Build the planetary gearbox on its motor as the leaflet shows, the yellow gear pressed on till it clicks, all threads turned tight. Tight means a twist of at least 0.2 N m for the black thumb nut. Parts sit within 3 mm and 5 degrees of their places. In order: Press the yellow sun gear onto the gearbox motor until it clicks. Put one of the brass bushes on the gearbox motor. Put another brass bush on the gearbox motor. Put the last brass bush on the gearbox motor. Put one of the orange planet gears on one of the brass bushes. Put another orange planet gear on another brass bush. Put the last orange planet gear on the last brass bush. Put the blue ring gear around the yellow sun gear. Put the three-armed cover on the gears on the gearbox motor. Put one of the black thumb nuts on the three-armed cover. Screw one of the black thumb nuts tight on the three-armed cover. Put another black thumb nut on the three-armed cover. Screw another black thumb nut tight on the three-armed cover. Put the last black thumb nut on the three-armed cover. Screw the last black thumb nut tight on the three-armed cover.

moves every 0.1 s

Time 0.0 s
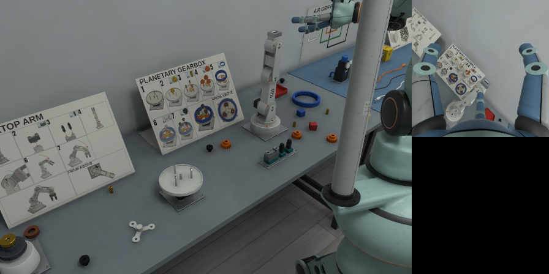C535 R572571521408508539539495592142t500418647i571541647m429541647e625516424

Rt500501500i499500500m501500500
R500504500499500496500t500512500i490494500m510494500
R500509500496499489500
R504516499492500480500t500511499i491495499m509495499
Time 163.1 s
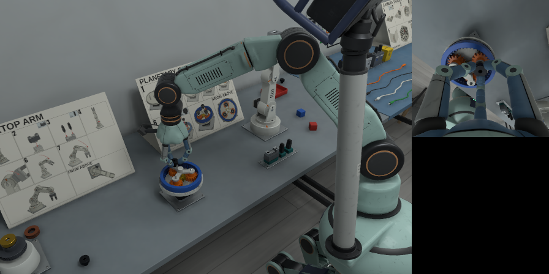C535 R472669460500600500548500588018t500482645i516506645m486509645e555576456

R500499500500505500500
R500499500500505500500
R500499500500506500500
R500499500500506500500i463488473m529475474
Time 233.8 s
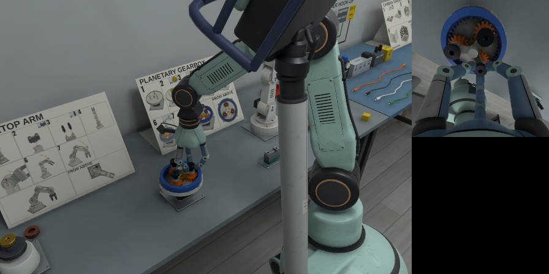C535 R486668455500600499578500563020t500482647i515510646m484509646e556557432

R500499500500542500500
R500499500500520500500
hold
hold
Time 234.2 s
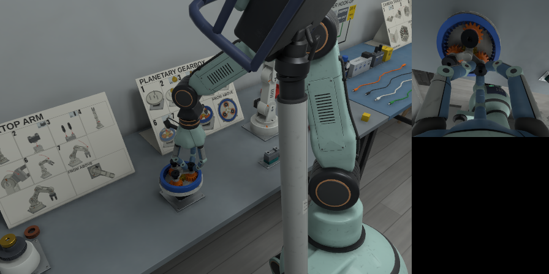C535 R486668455500600500592500539020t500482647i515510646m484509646e556557432

Ri488492494m512493494
hold
hold
R501498500
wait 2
R500497500t500508497i491494495m509494496
Rt500503499i497498499m503498499
R500496500500498500500t500499500i501501500m499501500
R500495500500494500500t500497500i503502500m497502500
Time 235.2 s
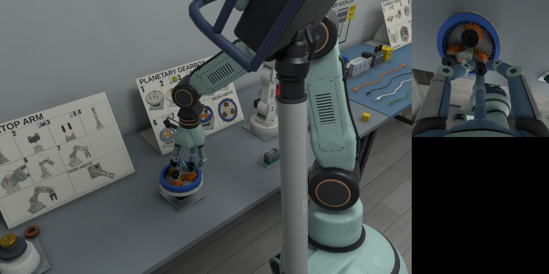C535 R486667455500600500592500540022t500481647i516510647m483509647e556557432

R500496500500484500500t500496499i504502499m496502499
R500498500500472500500i503502500
R500499500500460500500i502501500m498501500
R500500500501450500500t500499500
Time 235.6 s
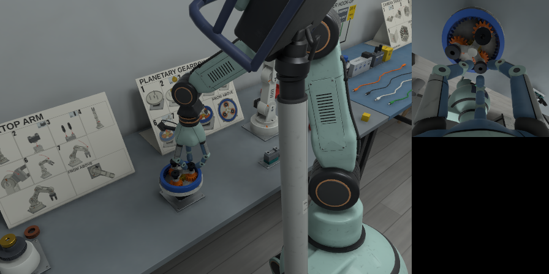C535 R486666455500600500568500573030t500477646i520512647m480511646e557557432

R500500500501447500500
R500500500500446500500
R500500500500446500500
R500500500500446500500
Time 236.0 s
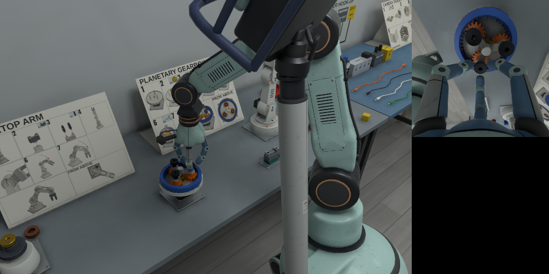C535 R486666455500600500494500600031t500477646i520512647m480511647e557557431

R500500500500445500500
R500500500501446500500
R500500500501445500500
R500500500500445500500
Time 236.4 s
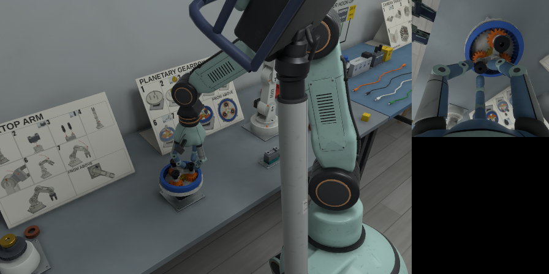C535 R486666454500600500422500563031t500477646i520512647m480511647e557557431

R500500500500446500500
R500500500500445500500
R500500500500445500500
R500500500501445500500
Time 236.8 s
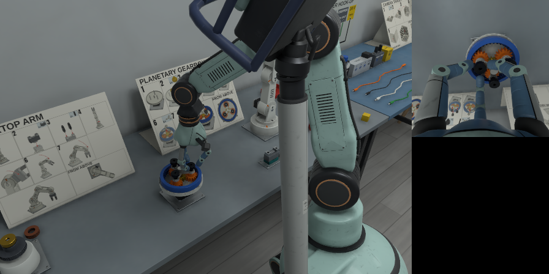C535 R486666454500600499401500486031t500477646i520512647m480511647e557557432

R500500500501445501500
R500500500500446500500
R500500500500446500500
R500500500501446500500
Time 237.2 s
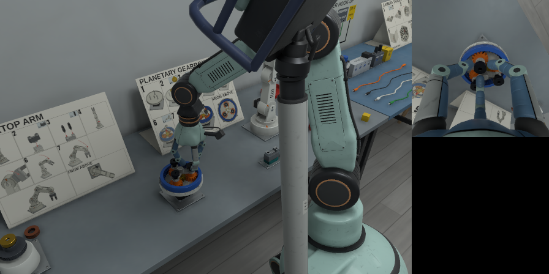C535 R486666454500600499444499417031t500477646i520512647m480511647e557557432

R501500500501446500500
R500500500501445500500
R500500500500445500500
R500500500500446500500
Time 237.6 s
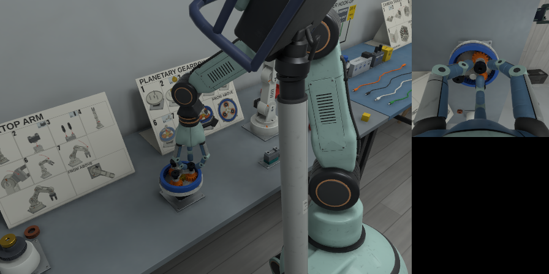C535 R486666454500600500522500403031t500477646i520512647m480511647e557557432

R500500500500445501500
R500500500501447501500
R500503500501460500500
R500505500500475500500
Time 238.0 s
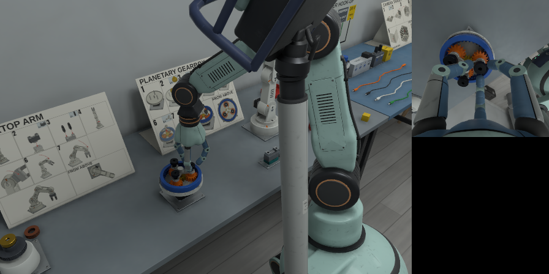C535 R486666454500600500582500442031t500477646i520512647m480511647e556557432

R500504500500488500500
hold
hold
hold
hold
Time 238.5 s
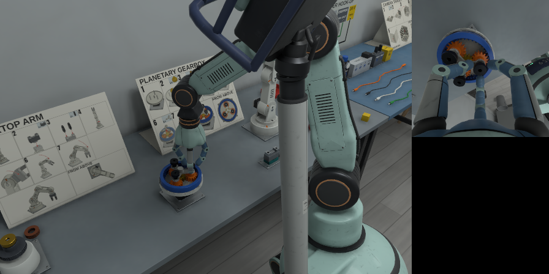C535 R486667454500600500587500451031t500477646i520512647m480511647e556557432

hold
R500501500
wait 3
Rt500505500i496497500m504498500
hold
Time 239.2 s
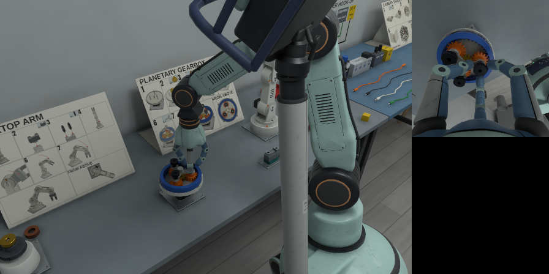C535 R486668454500600500587500451029t500478647i519512647m480511647e556557432

Rt500505500i495497500m505498500
Rt500499500i495497500m505498500
Rt500501499i498499499m501499499
Rt500506498i494496497m505497497
Rt500510496i490494494m510495495
Rt500512495i487493493m513493493
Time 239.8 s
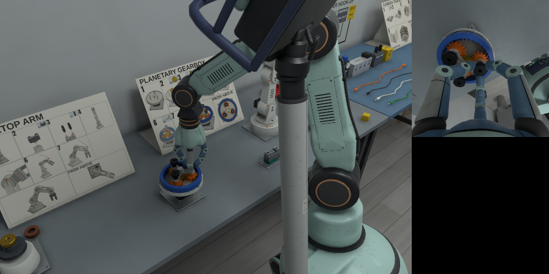C535 R486668455500600500587500451021t500481646i515509647m484509646e556557432

R500500500500512500500m512493494
R500500500500534500500t500510496i488492494
R500500500499550500500
R500500500499555500500
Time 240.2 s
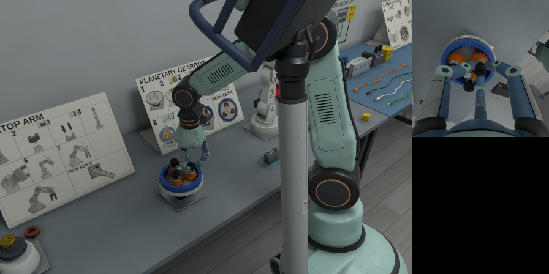C535 R486668454500600500549500413020t500482646i516508647m485509646e556557432

R500500500500554500500
R500500500500554500500
R500500500499555500500
R500500500499554500500
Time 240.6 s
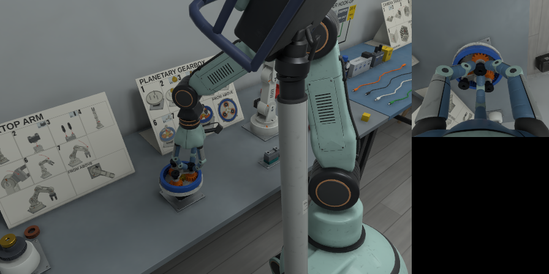C535 R486668455500600500469500405020t500482646i516508647m485510646e556557432

R500499500499555499500i487494493m510492494
R501499500499554500500
R501500500499555500500
R500500500499556500500
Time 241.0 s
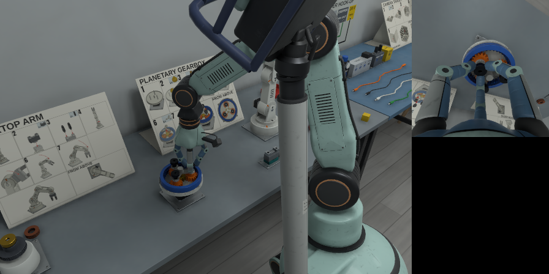C535 R486668454500600500410500457020t500482646i515509646m484509646e556557432

R500499500500554500500
R500499500500555500500
R500500500499555500500
R500499500499554500500
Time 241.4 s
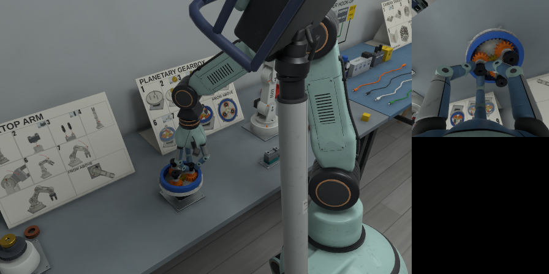C535 R486668455500600500408500538020t500482646i515509646m484509646e556557432

R501499500499556500500
R501499500499554500500
R500499500499554500500
R500499500500555500500
